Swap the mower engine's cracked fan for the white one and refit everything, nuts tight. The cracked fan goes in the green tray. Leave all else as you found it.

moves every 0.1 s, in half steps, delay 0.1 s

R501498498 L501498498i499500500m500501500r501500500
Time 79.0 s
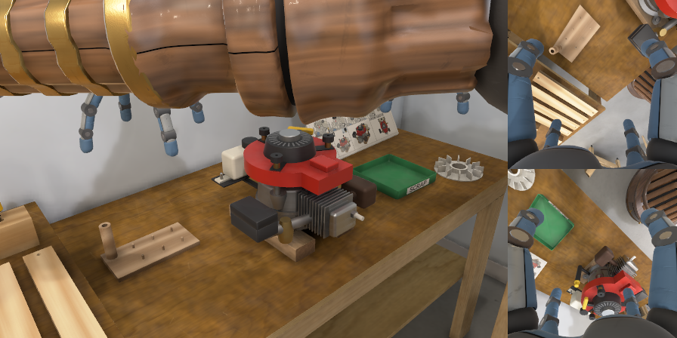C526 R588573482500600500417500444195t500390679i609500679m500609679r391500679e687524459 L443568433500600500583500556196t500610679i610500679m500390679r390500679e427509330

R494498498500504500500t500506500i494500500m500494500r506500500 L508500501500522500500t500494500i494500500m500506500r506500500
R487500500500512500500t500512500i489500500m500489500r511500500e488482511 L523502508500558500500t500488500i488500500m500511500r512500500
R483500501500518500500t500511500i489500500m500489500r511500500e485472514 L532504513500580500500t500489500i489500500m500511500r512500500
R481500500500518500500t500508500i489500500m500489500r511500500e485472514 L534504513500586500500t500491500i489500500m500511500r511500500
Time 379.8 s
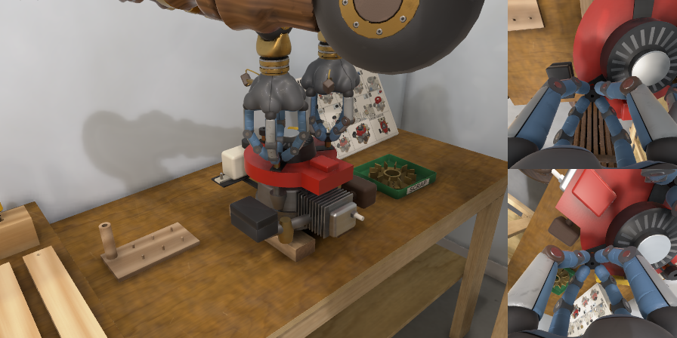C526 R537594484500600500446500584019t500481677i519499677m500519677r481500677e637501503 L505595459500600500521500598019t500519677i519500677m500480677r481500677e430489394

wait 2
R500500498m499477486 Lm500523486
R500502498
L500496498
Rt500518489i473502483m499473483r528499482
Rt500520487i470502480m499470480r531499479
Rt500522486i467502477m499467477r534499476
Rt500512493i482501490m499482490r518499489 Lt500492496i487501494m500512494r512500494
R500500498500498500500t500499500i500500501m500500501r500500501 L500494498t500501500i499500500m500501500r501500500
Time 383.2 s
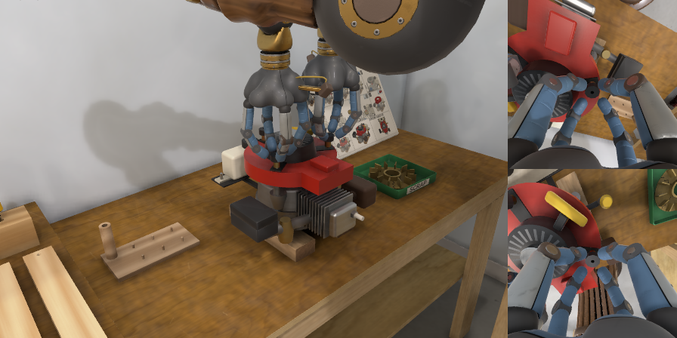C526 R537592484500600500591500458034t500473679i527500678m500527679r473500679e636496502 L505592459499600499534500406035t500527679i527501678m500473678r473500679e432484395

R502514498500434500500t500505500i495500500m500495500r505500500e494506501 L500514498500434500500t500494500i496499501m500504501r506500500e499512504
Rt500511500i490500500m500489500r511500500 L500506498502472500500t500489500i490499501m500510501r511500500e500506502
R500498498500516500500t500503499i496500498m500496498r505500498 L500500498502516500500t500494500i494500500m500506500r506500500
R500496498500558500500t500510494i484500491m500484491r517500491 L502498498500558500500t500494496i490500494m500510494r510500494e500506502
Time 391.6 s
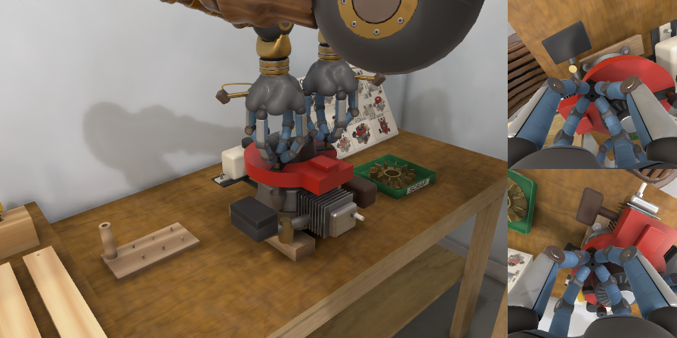C526 R537595484500600500401500483019t500481677i520499677m500520678r481500678e638504503 L505595459501600501419500558019t500519677i520500677m500481677r481500677e431485395

R499494496500588500500 L500496498500588500500
R499496496500588500500e496510499 L500496498500588500500e502504502
R498496498500588500500 L500496498500588500500
R500494498500588500500e498512500 L500496498500588500500e503504505
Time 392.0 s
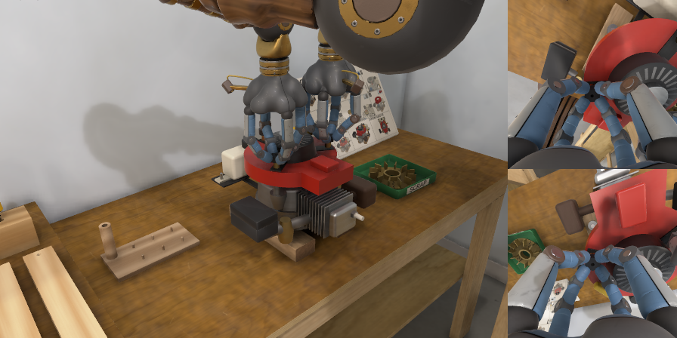C526 R537595484500600500413500549019t500481677i520499677m500520678r481500678e638506503 L505595459500600500473500596019t500519677i520500677m500481677r481500677e431485395

R500496498500582500500 L500496498500580500500
R500496498500550500500 L500496498502550500500
hold
L500496498500502500500
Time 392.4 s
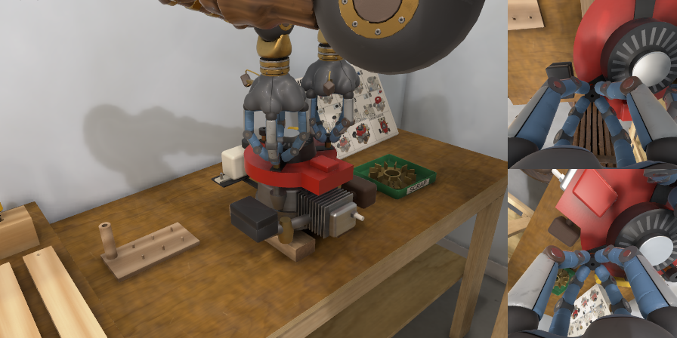C526 R537595484500600500445500584019t500481677i520499677m500520678r481500678e638508503 L505595459500600500521500598019t500519677i520500677m500481677r481500677e431486395

hold
hold
R498494498t500518489i474502484m498474483r526498483 L500494498500498500500t500483490i474502484m501525484r525500485
R498492498500492500500t500506497i491501495m499490495r510499495 L500492498500490500500t500494497i491501496m500509496r509500496
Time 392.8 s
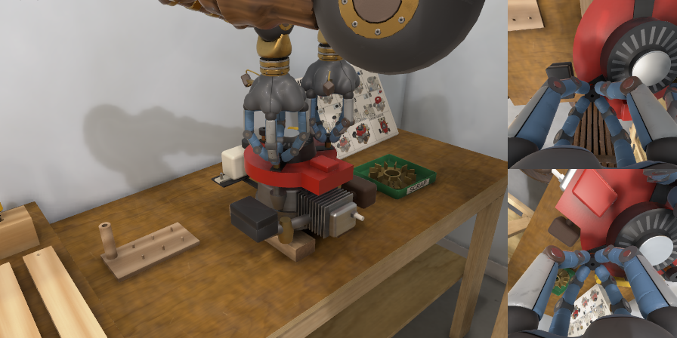C526 R537595484500600500445500584019t500481677i520499677m500520678r481500678e638509503 L505595459500600500521500598019t500519677i520500677m500481677r481500677e431486395

R500484498500460502500t500499500i501500500m500501500r500501500e498484502 L500484498500460500500t500501500i501500500m500499500r499500500e502490500
R500478498500428502500t500499500i501500500r499501500e498478502 L500478498502430500500t500501500e502484498
R501480496500414500500t500499499i501500500m501502500r499501499e496484501 L501480496502416500500t500501499i501500499m500499499r499500499e504488501
R501492496500412500500t500498499i503500500m500503500r497500499e494494501 L501492496500412500500t500503500i502500500m500499499r498500499e500496500
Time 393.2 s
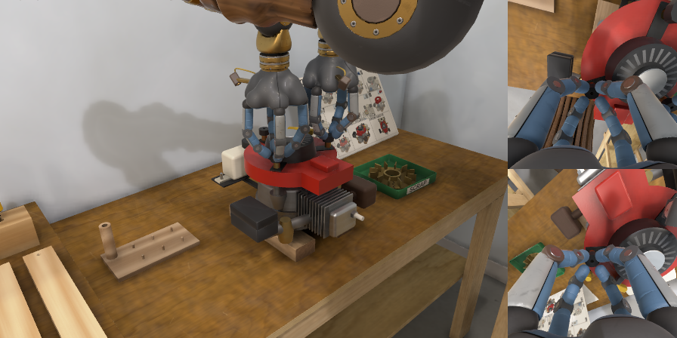C526 R537592484500600500418500557022t500479678i521499677m500520678r480500678e639505503 L505592459500600501483500599023t500521678i521500677m500479678r479500678e431484395

R500500498500412500500t500495501i504500501m500505501r494500501e494496501 L500502498498412500500t500504501i504500501m500496501r495500501e505502507
R500500500500412500500i504500501m500505501 L500502500498412500500t500504501i505500501m500495501
R500500498500414500500t500497501i503500501r496500501e496496501 L500498498500412500500t500503501i504500501m500496501r496500501e502500502
R503498497500414500500 L501498496500412500500t500502501
